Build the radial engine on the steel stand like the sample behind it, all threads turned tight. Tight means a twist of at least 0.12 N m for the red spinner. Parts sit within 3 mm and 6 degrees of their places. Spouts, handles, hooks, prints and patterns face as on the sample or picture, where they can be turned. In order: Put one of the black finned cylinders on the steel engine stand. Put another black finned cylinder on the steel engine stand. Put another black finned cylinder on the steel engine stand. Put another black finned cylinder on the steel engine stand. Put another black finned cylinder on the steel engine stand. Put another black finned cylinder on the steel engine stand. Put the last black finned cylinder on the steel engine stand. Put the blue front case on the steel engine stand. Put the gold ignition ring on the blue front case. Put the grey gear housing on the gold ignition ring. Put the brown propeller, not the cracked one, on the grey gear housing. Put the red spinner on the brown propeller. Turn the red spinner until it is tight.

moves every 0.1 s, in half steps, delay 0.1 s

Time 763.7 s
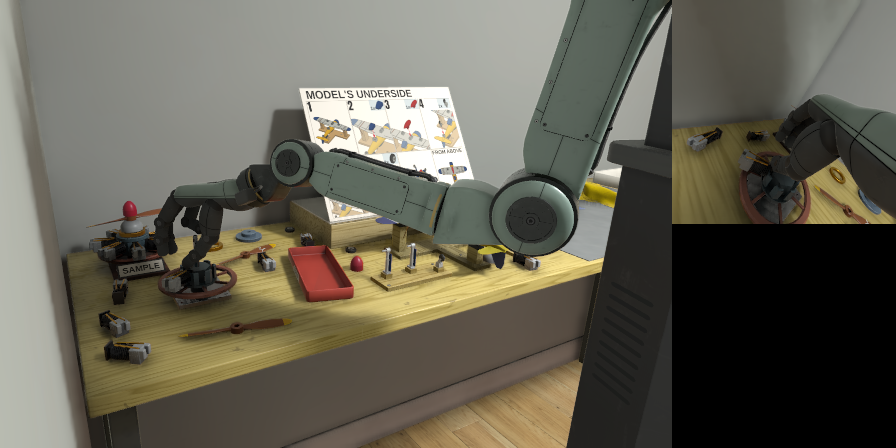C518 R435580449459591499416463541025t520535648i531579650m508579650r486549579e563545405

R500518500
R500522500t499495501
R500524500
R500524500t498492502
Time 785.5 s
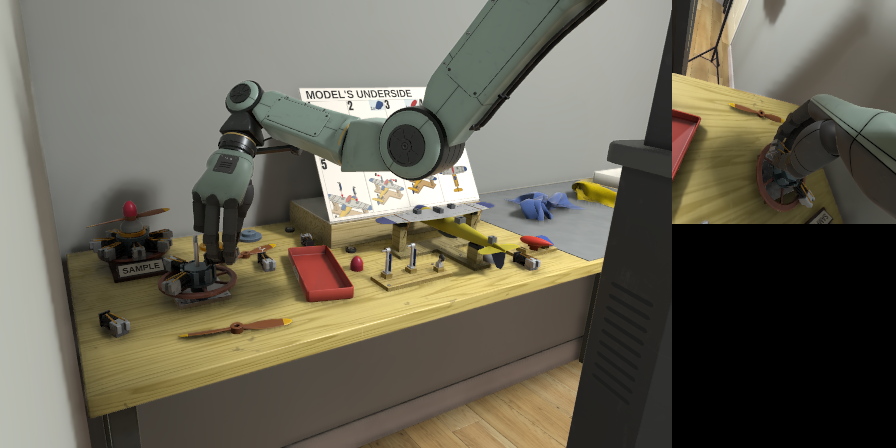C518 R454578449489599497484495401014t519538649i532572650m509572650r486551567e530529432

hold
R500502500500502500500t506534486
R500504500500506500500
R503504499502510501500
R503502499501508503500
R503502499499506502500
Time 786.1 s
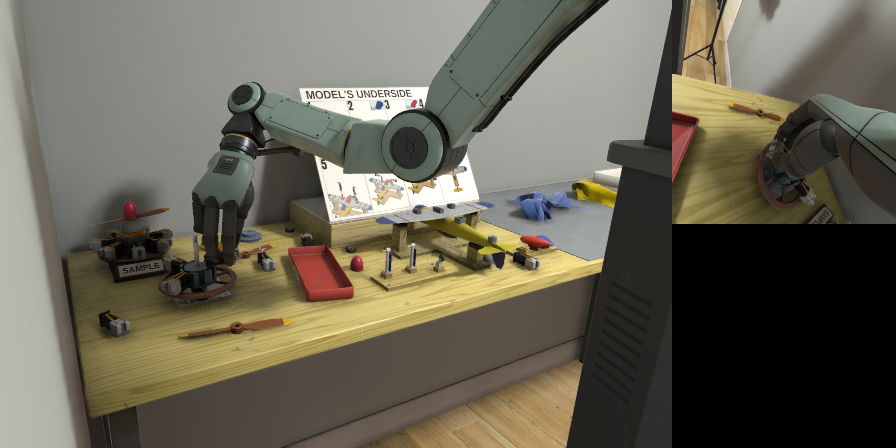C518 R454579449489599498480496402014t520538649i532572650m509572650r486551567e532530431

R500504500
R500508500
R500510500501500498500
R501510498500500496500
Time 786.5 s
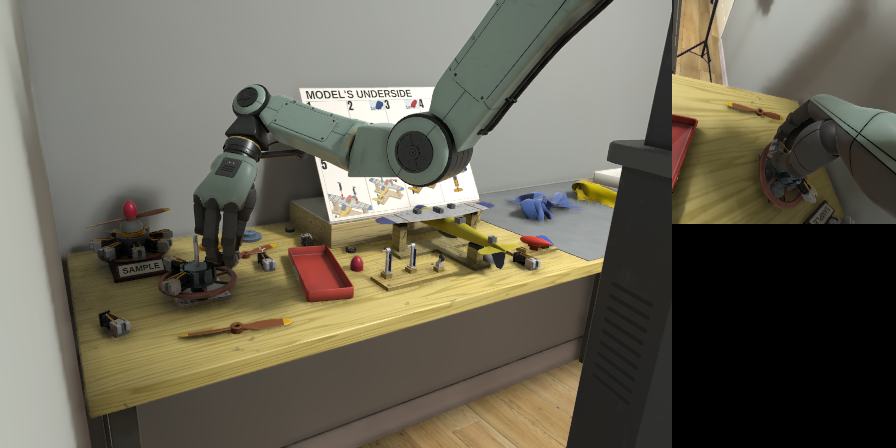C518 R455580449488599498477495403014t520538649i532572650m509572650r486551567e533530431

R501510498498500495500
R500514500499500493500
R500516500499500493500
R500518500
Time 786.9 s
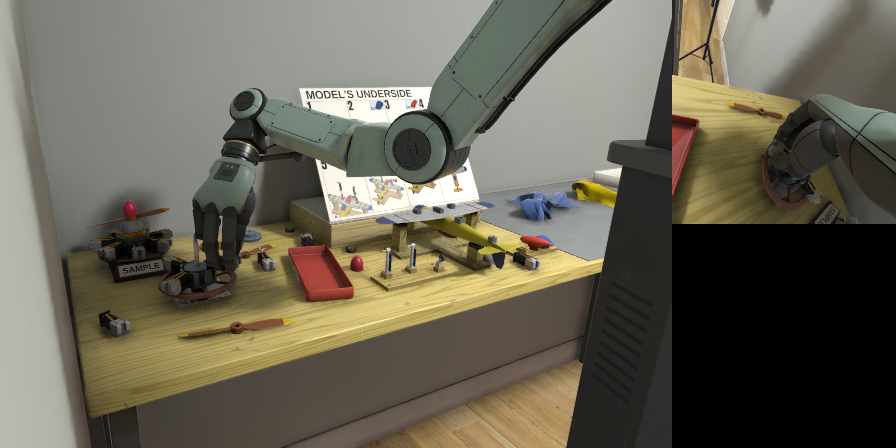C518 R455582449491600498477496403014t520538649i532572650m509572649r486551567e531530431

R500520500
R499522502
R499524502500502496500
R497526501i495480492m498484494
